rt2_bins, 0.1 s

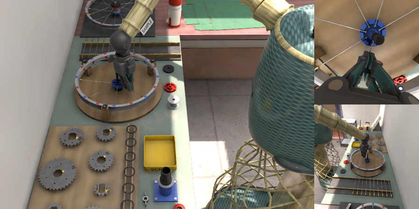R 706 -156 73, -8 6 -99, -59 -81 0, 1. Base. Camera 375 949 1130, 12 -69 -72, -98 -18 0

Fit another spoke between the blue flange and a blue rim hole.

0 128 130 127 130 130 130 255 128 128 128
